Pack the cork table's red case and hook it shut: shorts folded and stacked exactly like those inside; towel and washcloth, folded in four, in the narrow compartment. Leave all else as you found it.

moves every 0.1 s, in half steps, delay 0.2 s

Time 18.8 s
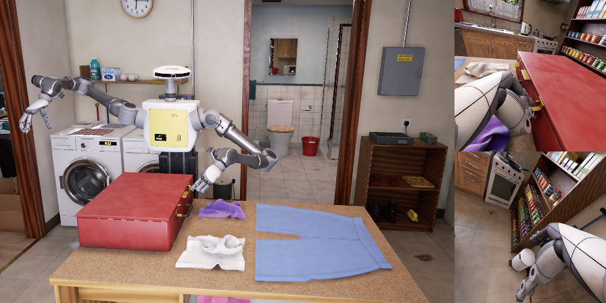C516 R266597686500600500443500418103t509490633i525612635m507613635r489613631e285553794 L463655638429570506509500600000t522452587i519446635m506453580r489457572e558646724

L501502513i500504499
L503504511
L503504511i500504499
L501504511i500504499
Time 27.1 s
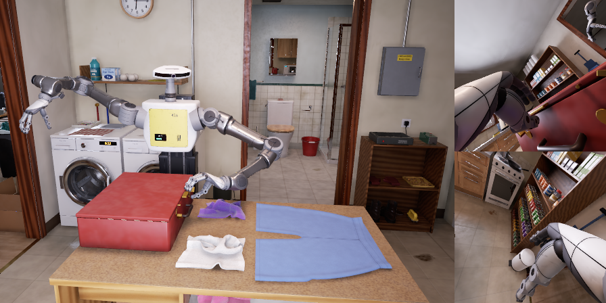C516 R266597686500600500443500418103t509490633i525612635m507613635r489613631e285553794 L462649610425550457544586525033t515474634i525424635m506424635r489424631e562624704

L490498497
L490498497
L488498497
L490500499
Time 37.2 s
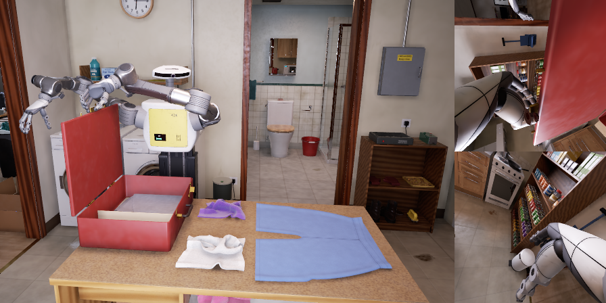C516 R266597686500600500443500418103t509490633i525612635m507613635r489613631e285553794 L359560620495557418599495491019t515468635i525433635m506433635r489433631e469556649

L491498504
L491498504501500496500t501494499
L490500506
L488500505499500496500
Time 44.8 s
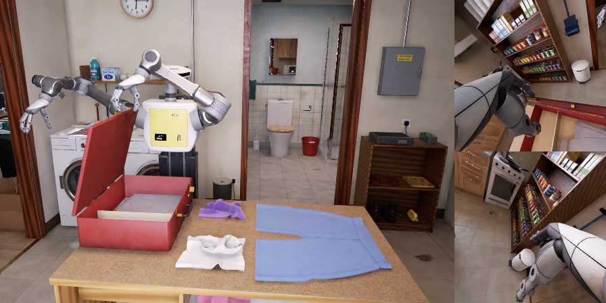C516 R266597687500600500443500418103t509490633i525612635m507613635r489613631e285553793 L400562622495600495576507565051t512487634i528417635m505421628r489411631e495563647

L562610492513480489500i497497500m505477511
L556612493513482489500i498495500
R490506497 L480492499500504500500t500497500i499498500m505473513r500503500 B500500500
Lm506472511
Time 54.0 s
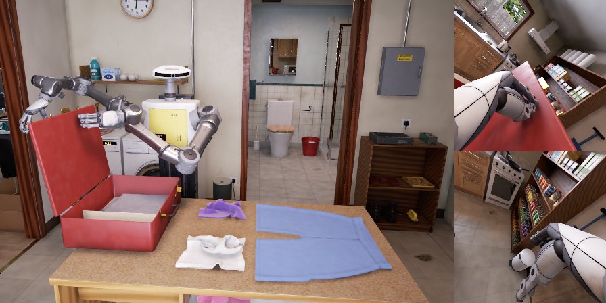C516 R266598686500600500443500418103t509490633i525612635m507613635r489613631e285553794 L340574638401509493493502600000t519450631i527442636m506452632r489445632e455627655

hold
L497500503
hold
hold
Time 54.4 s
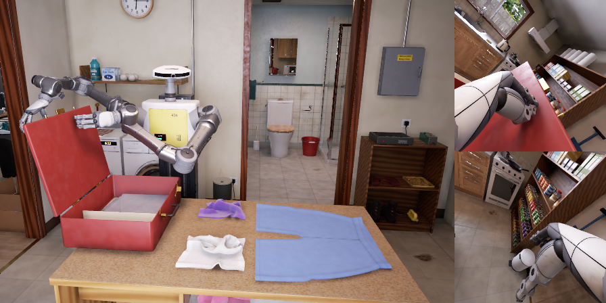C516 R266597686500600500443500418103t509490633i525612635m507613635r489613631e285553793 L337575638401509493493501600000t518452631i527442637m506451632r489446631e453626656

L520494501
L542490499500502500500
L555488495e542500489
L558490493501502498500t500503500i500501500e549496487
L555494490496508491500t499504501i501497501m500495502r500498500e562484480
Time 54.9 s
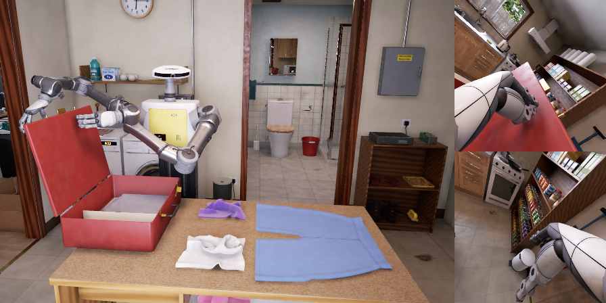C516 R265598686500600500443500418103t509490633i525612635m507613635r489613631e285553794 L342574637401510494494501600000t518452631i527443637m506449633r489445632e458627654

L549500489494518484500t499507501i501494501m500494501r500496500
L545502488491522481500t499508501i500493500m500492500r500494500
L545504488491522479500t499505501i499495500m500495500
L543506487491522479500t499504501i499496498m500496500r500496500
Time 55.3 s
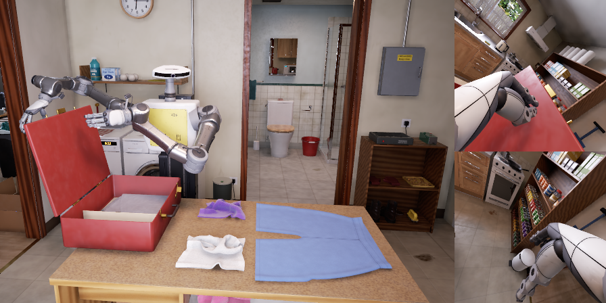C516 R266598686500600500443500418103t509490633i525612635m507613635r489613631e285553794 L352574635401517501502504600000t517458632i527441637m506443635r489442631e472622650

L543506487491524479500t499503501i499497499m500496500r500496500
L543508487491524479500e578438486
L543508487491522479500t500502500i500498500m500497500r500497500e575432490
L541508486491522479500t500501500i500499500
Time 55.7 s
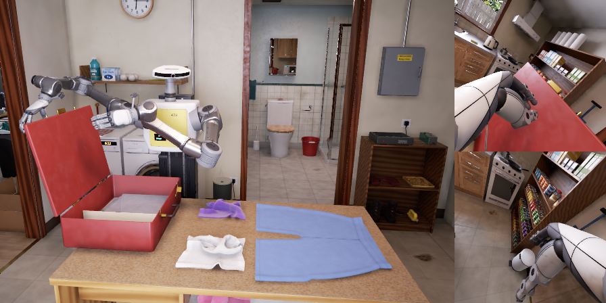C516 R266598686500600500443500418103t509490633i525612635m507613635r489613631e285553794 L359576633406530514517509598010t516463633i526436636m506437635r489437631e484615648

L541506486491522479500t500502501i500498500m500498501r500497500
L541508486491522479500t500501501i499499500m501499500r500498500
L541508488489522478500t500502501i499498500m501498500r500497500
L539508488489522478500t500501500
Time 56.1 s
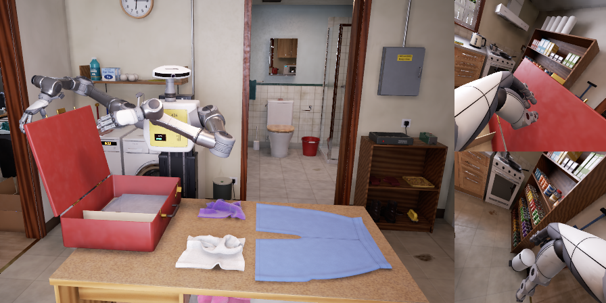C516 R266597686500600500443500418103t509490633i525612635m507613635r489613631e285553794 L368579631414544526533511594015t516465634i526434636m506434635r489434631e498602646

L539506486492522477500r500499500
L541508486492522477500t500502500i500498500m500498500r500499500
L541508488491522479500t500501500i500499500
L538508490491522479500t500502500i500497500m500497500r500498500
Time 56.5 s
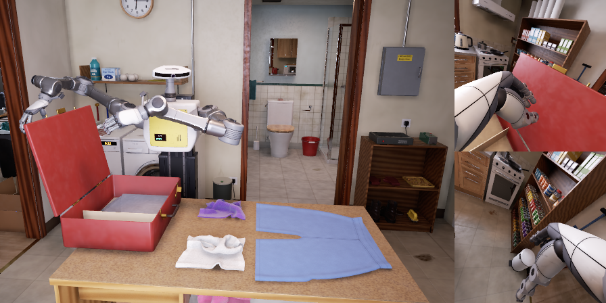C516 R266597686500600500443500418103t509490633i525612635m507613635r489613631e285553794 L377582628429560536551510585019t516467634i525432636m507432635r489431631e509585648

L539508488491522479500t500501500i500499500m500499500r500499500
L538510490491522479500t500503500i500497500m500497500r500497500
L538510490489522478500t500501500i500499500m500499500r500499500
L538512490489522478500t499503500i500497500m500497500r500497500
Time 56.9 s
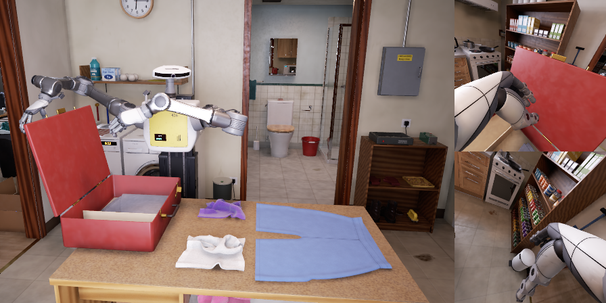C516 R266597686500600500443500418103t509490633i525612635m507613635r489613631e285553794 L385585625444572542565506576023t515469634i525430636m507429635r489429631e511579649

L540516490491522479500t500501500i500499500m500499500r500499500
L542522491488524484500t500503500i500498500m500498500r500498500
L542526489482524489500t500501500i500499500m500499500e508504502
L544532489481524493500t500502500i500498500m500498500r500498500
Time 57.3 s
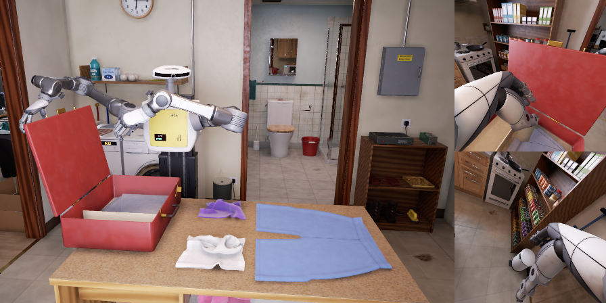C516 R266598686500600500443500418103t509490633i525612635m507613635r489613631e285553794 L393589623462581544576501564028t515471634i525427636m507427635r489427631e511577649

L546534490481524495500i500499500m500499500r500499500
L546538490481524495500i500499500r500499500
L544536491481524493500t500501500r500499500
L544538491483524493500t500501500i500499500m500499500
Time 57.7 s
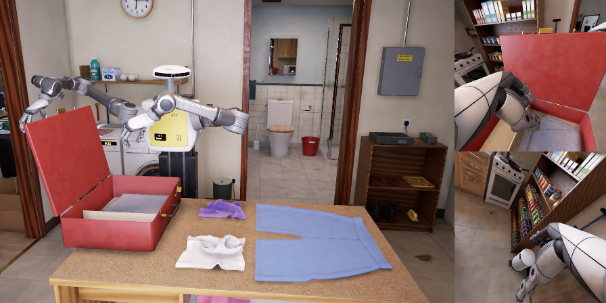C516 R266598686500600500443500418103t509490633i525612635m507613635r489613631e285553794 L402596620473589538586505550031t515473634i525425636m507425635r489425632e515580650

L544536491483524495500
L546538490481524495500t500501500i500499500m500499500r500499500
L546536490481524495500t500501500
L546538490481524493500t500502500i500499500m499499500r500499500
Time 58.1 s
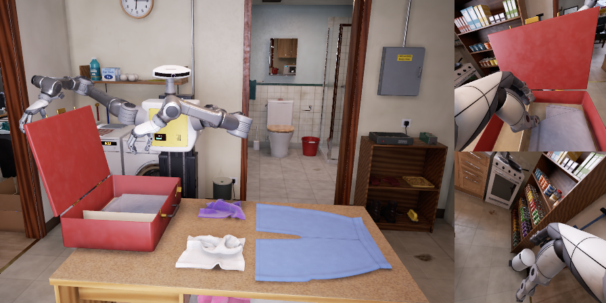C516 R266598686500600500443500418103t509490633i525612635m507613635r489613631e285553794 L411604617483594530594506534033t515474634i525424636m507424635r489424632e518585652

L546538492481522493500t500501500
L546538492481522493500t500501500i500499500m500499500r500499500
L546538492483524495500t500501500m500499500
L546538492483524495500i500499500m500499500r500499500e518512509
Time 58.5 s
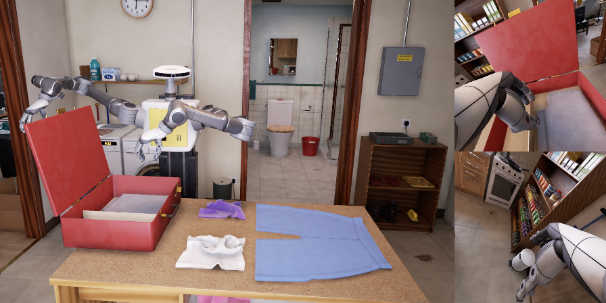C516 R266597686500600500443500418103t509490633i525612635m507613635r489613631e285553794 L420611615490597520598506519035t514475634i525423636m506423635r489423632e521587653

L546538492481524493500t500501500
L546538492481524493500t500501500i500499500m500499500r500499500
L543536493483522495500t500501500
L528522495488514497500
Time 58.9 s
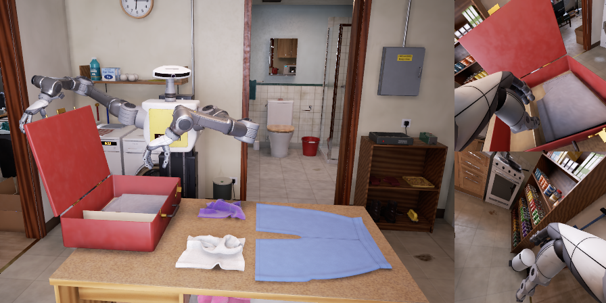C516 R266597686500600500443500418103t509490633i525612635m507613635r489613631e285553794 L430621612498600507600502499037t514476634i525422636m506422635r489422632e526591656

L513508499
hold
hold
L506526502
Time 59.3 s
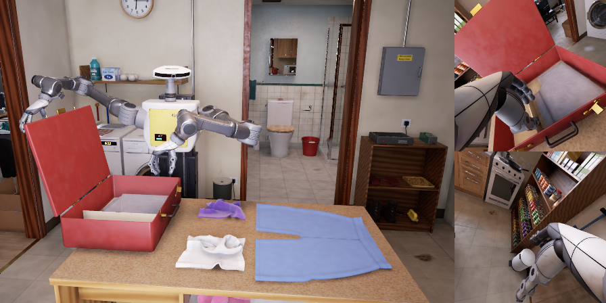C516 R266597686500600500443500418103t509490633i525612635m507613635r489613631e285553794 L435625611500600500600500491039t514477634i525422636m506422636r489421632e528593657

L510554503t500499500i500501500m500501500r500501500
L512572503
L512572501m500501500
L512572503t500499500m500501500r500501500
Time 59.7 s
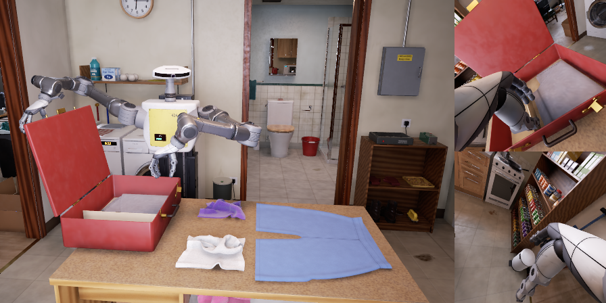C516 R266597686500600500443500418103t509490633i525612635m507613635r489613631e285553794 L436632611500600500600500491038t514476634i525422636m506422635r489422632e529598658

L512568503
L508554502e502526507
L504540501e501514504
L501530502
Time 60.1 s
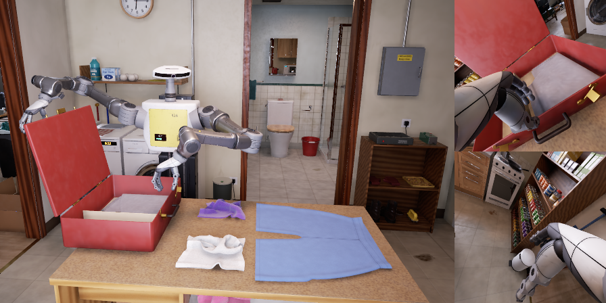C516 R266598686500600500443500418103t509490633i525612635m507613635r489613631e285553794 L438647611500600501600500491036t514475634i525423636m506423635r489423632e530605660

L501528502
L501528502
L504526501
L503518503
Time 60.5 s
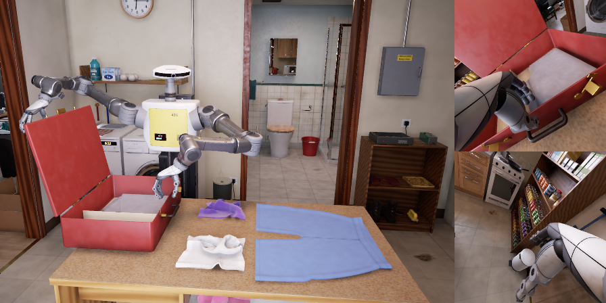C516 R266598686500600500443500418103t509490633i525612635m507613635r489613631e285553794 L438653611500600500600500491036t514475634i525423636m506423635r489423632e530608660

hold
hold
hold
Lt500497500i500505500m500504500r500504500
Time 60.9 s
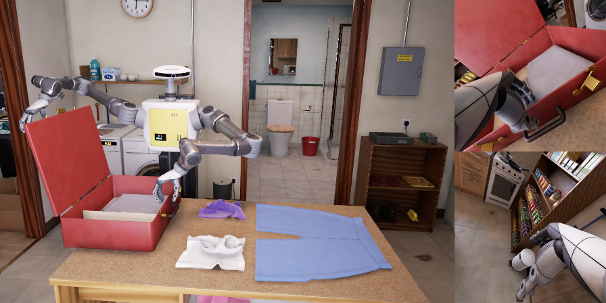C516 R266597686500600500443500418103t509490633i525612635m507613635r489613631e285553794 L438657611500600500600500491036t514475634i525423636m506423635r489423632e530609661

Lt501496500i500507500m500505500r500506500
Lt501496500i500507500m500505500r500506500
Lt501496500i500507499m500505500r500506500
Lt501496500i500507499m500505500r500506500
Lt501496500i500506500m500505500r500506500
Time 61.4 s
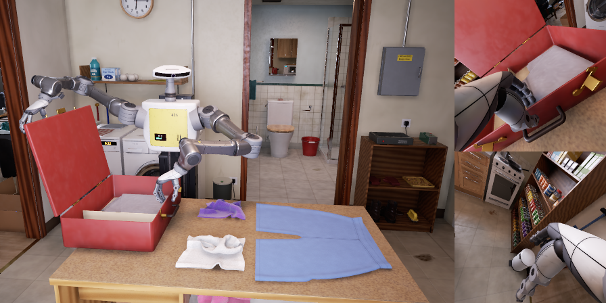C516 R266597686500600500443500418103t509490633i525612635m507613635r489613631e285553794 L438657611500600500600500491025t515471634i525430636m506429636r489429632e530609661

Lt501496500i500504500m500505500r500506500
Lt501496500i500505500m500505500r500506500
Lt501496500i500505500m500506500r500506500
Lt501496500i500505500m500506500r500506500
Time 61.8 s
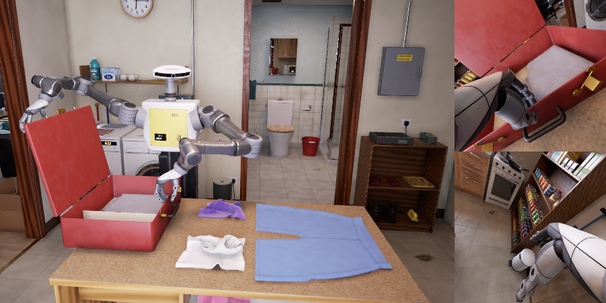C516 R266598686500600500443500418103t509490633i525612635m507613635r489613631e285553794 L438657611500600500600500491014t516466634i525437635m506435636r489437632e530609661

Lt501496500i500505500m500506500r500505499
Lt501496501m500505500
Lt500495499i499503499m500501499r500504500
Lt501486494i498507496m500502497r500503500
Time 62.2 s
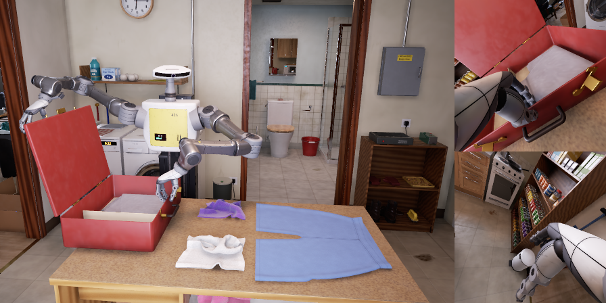C516 R266597686500600500443500418103t509490633i525612635m507613635r489613631e285553794 L438657611500600500600500491003t516462634i525444636m506443636r489444631e530609661

Lt502477490i497511494m500504496r500504498
Lt502476490i498511495r500506497
Lt502476490i498512495m500505498r500505498
Lt502477490
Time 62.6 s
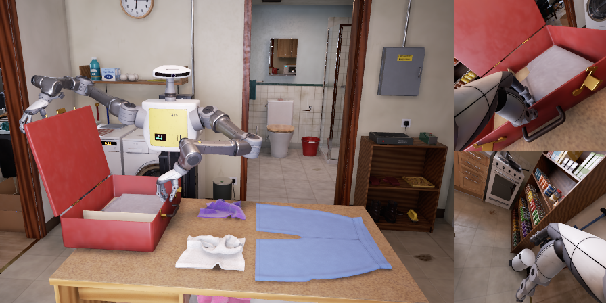C516 R266597686500600500443500418103t509490633i525612635m507613635r489613631e285553794 L438657611500600500600500491000t517460634i524445634m506445633r488445632e530609661

Lt502477491i498511495
Lt502477490
Lt502477490r501506497
L506498502t502476490
L514496502t502476490
L522496502t502477491m499504498
L529498502t501478491m499505498r500506497
L533498501t501479491
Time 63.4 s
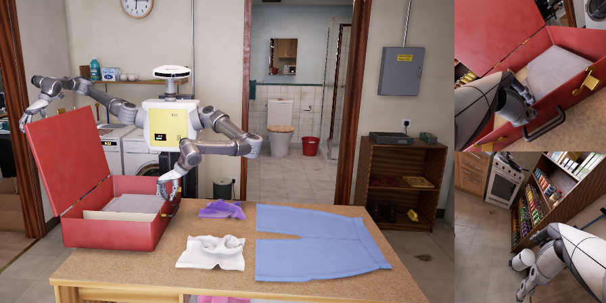C516 R265598686500600500443500418103t509490633i525612635m507613635r489613631e285553794 L438657611500600500600500491000t517459633i525445635m507444634r489445632e531609661

L531498502t501479491
L529498502t501479491
L527498501t501479491
L529498500t501479491
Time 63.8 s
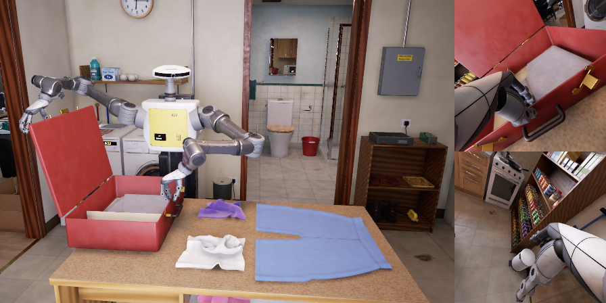C516 R266597686500600500443500418103t509490633i525612635m507613635r489613631e285553794 L443657611500600500600500491000t517459633i525445635m506444634r489445632e534609663

L529498500t501479491
L531498500t501479491
L529498502t501479492
L529498502t501479492m500506497
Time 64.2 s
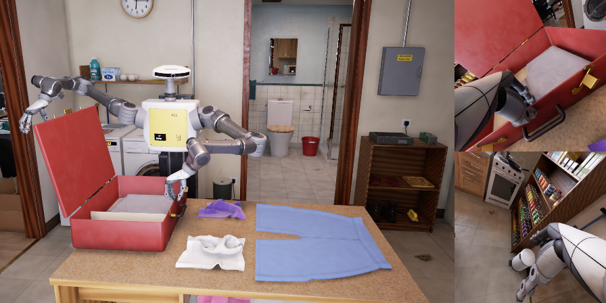C516 R266598686500600500443500418103t509490633i525612635m507613635r489613631e285553794 L448657611500600500600500491000t517459633i525444635m506444634r489445632e537608665

L529498502t501479492
L525498501t501479491
Lt501479491
Lt501479491r500506497
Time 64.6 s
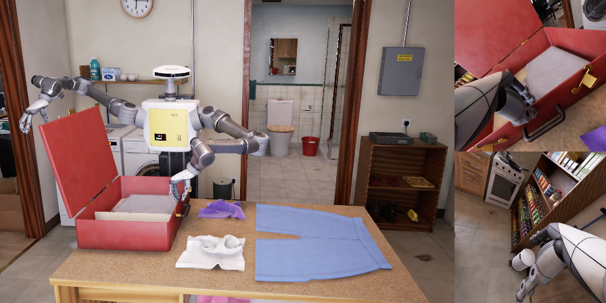C516 R266598686500600500443500418103t509490633i525612635m507613635r489613631e285553794 L452657611500600500600500491000t517459634i525444635m507444634r489445631e540608667

Lt500479492
Lt500479492
Lt500489497i498506498m500503499r500503499
Lt500499500i500499500m500500501r501500500
Lt500500499m500499500r500499500
L504498501t500500499
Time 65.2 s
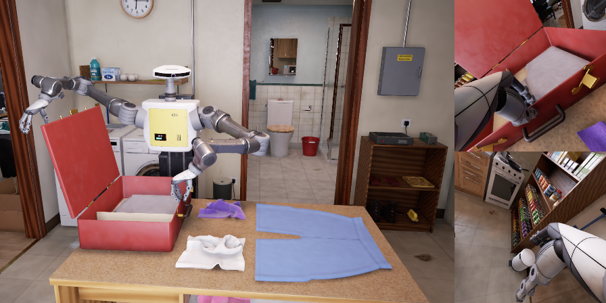C516 R266598686500600500443500418103t509490633i525612635m507613635r489613631e285553794 L453657611500600500600500491000t517460634i525444635m507444635r488445632e540608667

Lt500500499i500500499m500499499r500499500
Lt500501500i500499500m500499500r500499500
Lt499505500i500495500m500495500r500495500
Lt499508500i501488500m500489500r500488500
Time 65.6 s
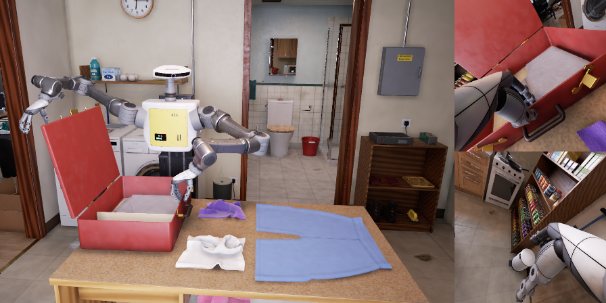C516 R266598686500600500443500418103t509490633i525612635m507613635r489613631e285553794 L453657611500600500600500491003t517462633i525442635m507442635r489443632e540607667

Lt498510500i500487500m500487500r500490499
Lt498511501i500487501m500487501r500490499
Lr500489500
Lt499503500
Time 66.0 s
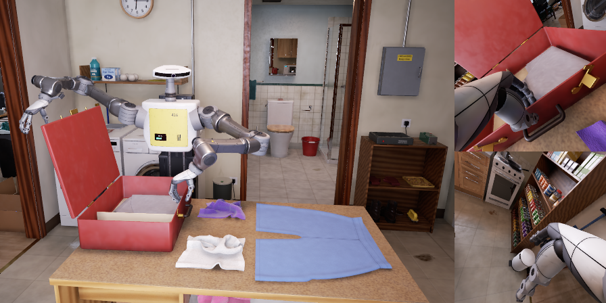C516 R266597686500600500443500418103t509490633i525612635m507613635r489613631e285553794 L453657611500600500600500491028t515473634i525428635m507428635r489431631e540607667

Lm500498500
Lr500499500
hold
hold
hold
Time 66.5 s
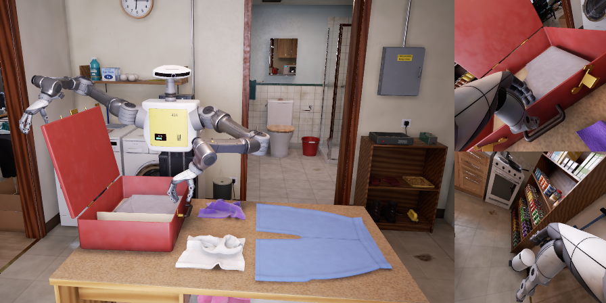C516 R266597686500600500443500418103t509490633i525612635m507613635r489613631e285553794 L453657611500600500600500491036t514475634i525424636m507423635r489423631e540607667

hold
L501482502498500499500i499499499r500499500
L503464503t500501500i499498499m499499500
L503454503i500498500
L503456503t500502500m500498500r500499500
L503458503
L508460502499498502500i500499500r500498500
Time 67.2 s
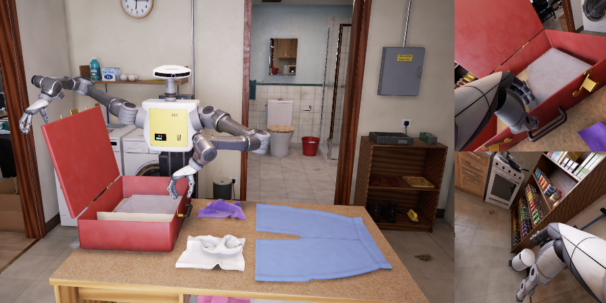C516 R266597686500600500443500418103t509490633i525612635m507613635r489613631e285553794 L454650611500600499600500491038t514476634i525422635m506422635r489422631e540604667

L512464501499488502500m500499500r500499500
L518466503500476500500t500501500i500498500m500499500r500499500e523472515
L522470504500470500500i500499500
L524472503500468500500t500502500i500499500m500499500r500499500
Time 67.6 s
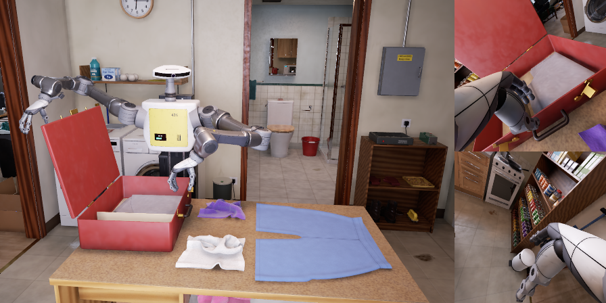C516 R266598686500600500443500418103t509490633i525612635m507613635r489613631e285553794 L455642611500600499600500497040t514477634i525421636m507421635r489420631e543599669

L524472503500468500500r500499500
L524472503500468500500t500502500i500499500m500498500r500498500
L524474503499470502500i500499500m500499500
L524474503499470502500i500498500m500499500
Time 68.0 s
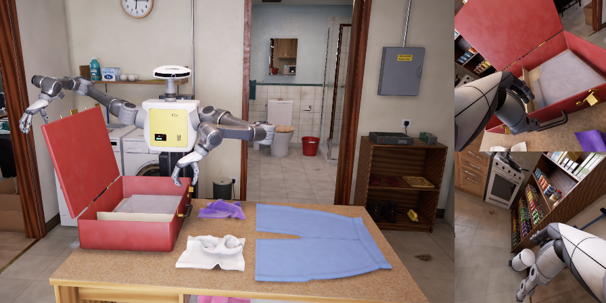C516 R266597686500600500443500418103t509490633i525612635m507613635r489613631e285553794 L459637611500600499598500519043t514479634i525420636m507420635r489419631e549595673

L526474503500468500500t500501500m500499500r500499500
L524472503500468500500t500502500r500499500
L524472503500468500500m500499500r500499500
L525472501500470500500i500499500m500498500r500499500
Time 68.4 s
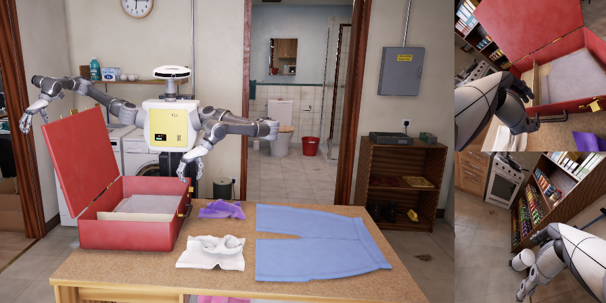C516 R266597686500600500443500418103t509490633i525612635m507613635r489613631e285553794 L464631611500600499591500541046t514480634i525418636m507418635r489417631e554591678

L527476501500470500500m500499500r500499500
L527478501500468500500
L528482504500468500500
L529484502498470499500
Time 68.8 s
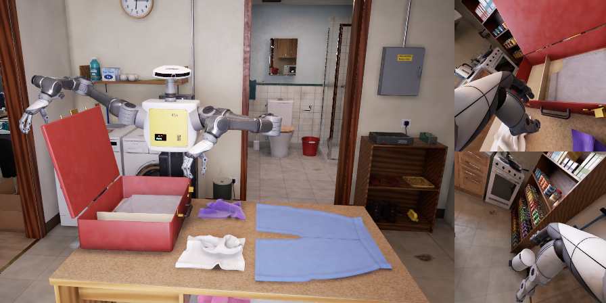C516 R266597686500600500443500418103t509490633i525612635m507613635r489613631e285553794 L469626611500600500580500560049t513482634i525417636m507416636r489416631e557587683

L529488502498470499500
L531492500500468500500
L531492500500468500500
L531492500500470500500
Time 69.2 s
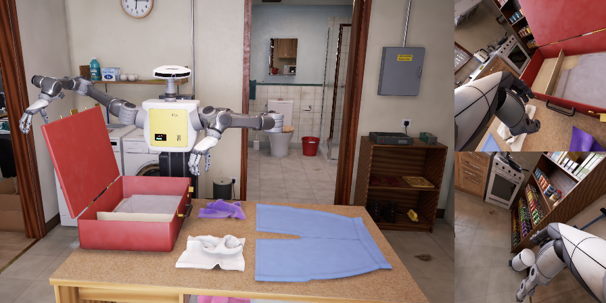C516 R266597686500600500443500418103t509490633i525612635m507613635r489613631e285553793 L475623611500600499565501576049t513482634i525417636m507416636r489416631e560585687

L531492502500470500500
L531492502500470500500
L531492502500468500500
L531492500500468500500
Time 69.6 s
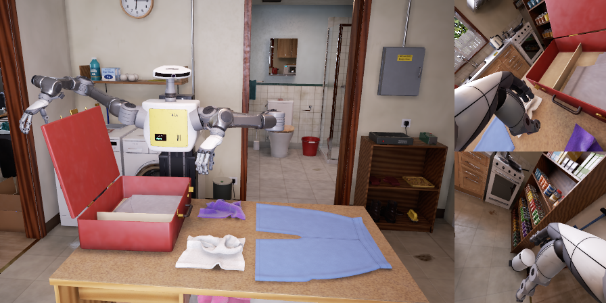C516 R266597686500600500443500418103t509490633i525612635m507613635r489613631e285553793 L480622611500600500549501587049t513482634i525417636m507416636r489416631e562584689

L531492500500468500500
L531492502500470500500
L531492502498470499500
L529492502500472500500e499492502
